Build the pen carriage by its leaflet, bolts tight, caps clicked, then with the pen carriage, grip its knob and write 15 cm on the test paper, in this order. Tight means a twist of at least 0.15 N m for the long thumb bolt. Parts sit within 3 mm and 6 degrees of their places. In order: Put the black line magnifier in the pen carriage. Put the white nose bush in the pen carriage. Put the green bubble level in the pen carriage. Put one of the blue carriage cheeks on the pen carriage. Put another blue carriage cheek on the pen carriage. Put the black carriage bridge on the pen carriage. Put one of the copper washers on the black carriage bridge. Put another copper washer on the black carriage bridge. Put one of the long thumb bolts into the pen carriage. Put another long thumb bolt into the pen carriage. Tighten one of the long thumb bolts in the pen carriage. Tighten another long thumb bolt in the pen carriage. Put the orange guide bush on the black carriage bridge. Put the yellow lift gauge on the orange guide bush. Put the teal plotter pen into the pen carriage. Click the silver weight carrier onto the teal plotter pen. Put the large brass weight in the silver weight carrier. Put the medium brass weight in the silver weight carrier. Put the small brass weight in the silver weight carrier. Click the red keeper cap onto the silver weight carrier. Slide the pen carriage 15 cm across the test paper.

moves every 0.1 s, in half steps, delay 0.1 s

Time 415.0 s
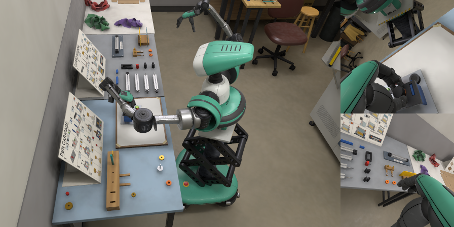C547 R542739672500600500408500539096t515488623i521606624m504606625r487607622l472604602e624749651 L454798533500600500403500475015t518469624i525438626m505439624r490457556l478458551e482751468

L502500499500502500500t496473488m501512494
hold
L500500500500500500500
L500500500500494500500
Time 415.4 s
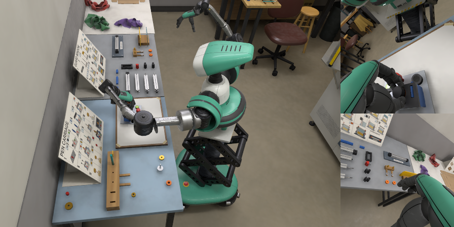C547 R542739672500600500408500539096t515488623i521606624m504606625r487607622l472604602e624749651 L454798532500600501406501467016t514469624i525439625m507437625r490457556l478458551e483751465

L500498500498490501500t498480493i497511496m499509497
L500498500498492501500t499494498i499503499m500503499
Lt501501500i500499500m500499500
Lt501501500i500499500
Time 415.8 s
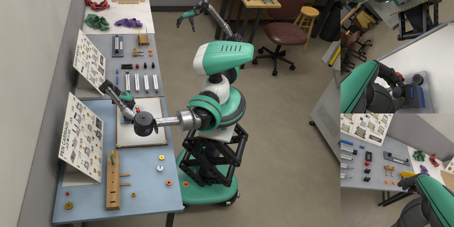C547 R542739672500600500408500539096t515488623i521606624m504606625r487607622l472604602e624749651 L454798532500600500408500462018t513470624i525438626m506436625r490457556l478458551e483751464

Lt500502500i500498500m500499500
Lt500502500i500498500m500498500
Lt500505500i500493500m500494500r500501502l500501501
Lm500494500r500502504l500502503
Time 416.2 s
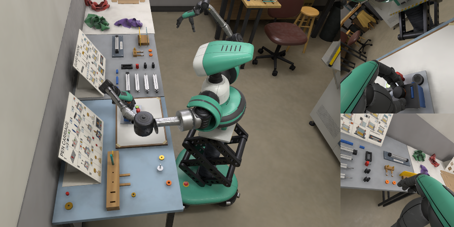C547 R542739672500600500408500539096t515488623i521606624m504606625r487607622l472604602e624749651 L454798532500600500408500462023t514472624i525435626m507434625r490457556l478458551e483751464

Lt501503500i499496499m500497500r500501503l501502506
Lm500501500r500501506l501501503
L500496500i499500500m500501500r500501505l500500502
L500484500r500501505l500500502e502486499
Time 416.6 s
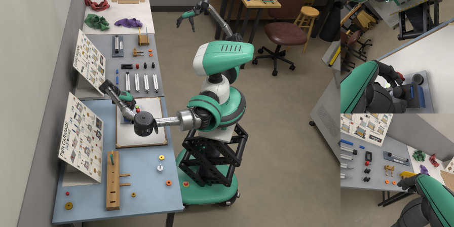C547 R542739672500600500408500539096t515488623i521606624m504606625r487607622l472604602e624749651 L454798532500600500408500462031t515476624i524430625m507430625r490459562l478460556e483751464

L501470504500502500500t500502500i500499500m500499500r500500502
L501466523500508500500i500499500r500500502
L500470547502510499500t500502500i500498500m500498500l500500501
L500478571l500500501
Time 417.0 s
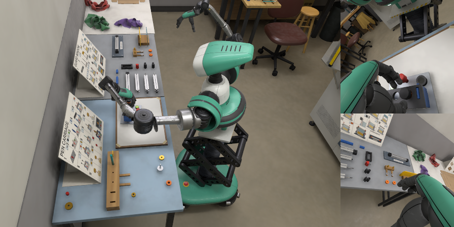C547 R542739672500600500408500539096t515488623i521606624m504606625r487607622l472604602e624749651 L454792535500600500406500465033t515477624i524429625m507429625r490460565l478460558e483749466

L499486579500502500500
L502500564498500501500
L501508541l501501501
hold
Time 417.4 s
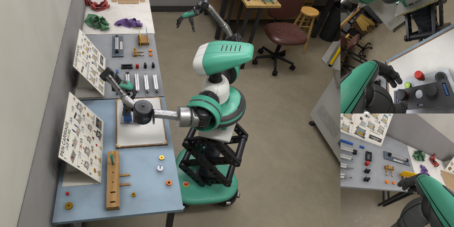C547 R542739672500600500408500539096t515488623i521606624m504606625r487607622l472604602e624749651 L454791549500600500406500467035t515478624i524428625m507428625r490460566l478460559e481748480

hold
hold
hold
L501502502
L503510503
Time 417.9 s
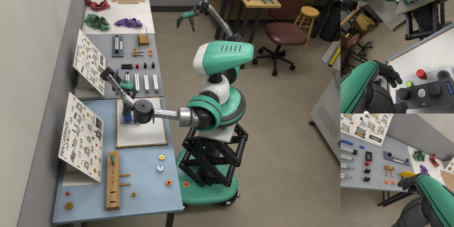C547 R542739672500600500408500539096t515488623i521606624m504606625r487607622l472604602e624749651 L454791550500600500406500466035t515478624i524428625m507428625r490460566l479461559e481749482

L503520503t500499500i500501500m500502500e502502499
L501526502t501497500i500502500
L501524502500498500500t500499500
L500516500500484500500t500499500
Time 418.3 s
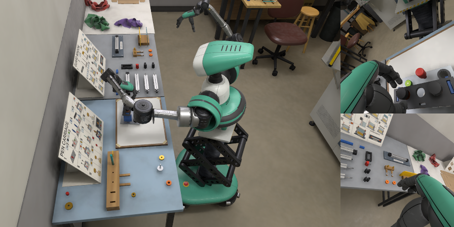C547 R542739672500600500408500539096t515488623i521606624m504606625r487607622l472604602e624749651 L454794550500600500406500466033t515477624i524429625m507429625r490460566l479461559e481749482

L500506500500466500500t501493499i500503499m499503499r500500498l500500499
L500500497500434500500t500500501i500501500m500501500r499500500l500500501e503498429
L502500499500404500500t500495499i500503499m500503499r500500499l500500499
L500498497502386499500t501490498i499506499m500505499r500500497l500500497e521488385
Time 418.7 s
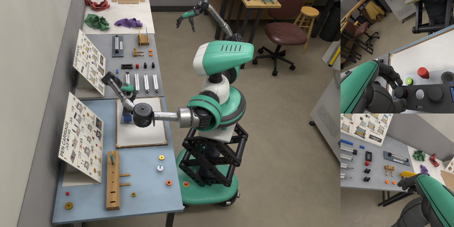C547 R542739672500600500408500539096t515488623i521606624m504606625r487607622l472604602e624749651 L454797551500600499416499446027t515473624i524432625m506431625r490460565l479461559e481750475

L502496499503384500500t500502501i500499501m500499501r500500501l500500501
L503496500503388500500t500504501l500500502
L504498502503392500500t500506501r500500502l500500502e528470431
L503498500503396500500t500502500i500499500m500499500
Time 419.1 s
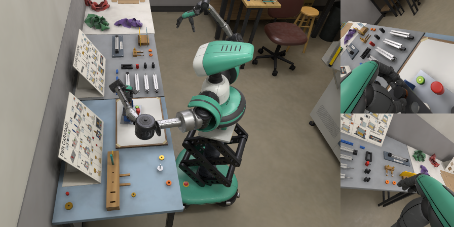C547 R542739672500600500408500539096t515488623i521606624m504606625r487607622l472604602e624749651 L454797550500600499479499402027t515474624i523432626m506432625r490460566l478461559e486747455

L503496500503402500500
L503498500501406502500
L503500500500408500500
L501500502500406500500e491492523
